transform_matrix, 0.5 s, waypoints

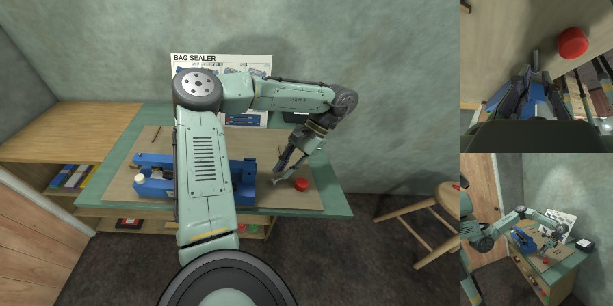R 580 -187 66, -26 45 -86, -87 -50 0, 20. Base. Camera 236 -3 518, 69 -2 -73, -4 -100 0
matrix: 0.428 -0.866 -0.256 0.580 -0.742 -0.499 0.447 -0.187 -0.515 -0.001 -0.857 0.066; gripper: 0.020
base: 0.000 0.000 0.000

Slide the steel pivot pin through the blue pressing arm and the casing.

matrix: 0.491 -0.868 -0.077 0.562 -0.856 -0.497 0.140 -0.152 -0.160 -0.003 -0.987 0.070; gripper: 0.038
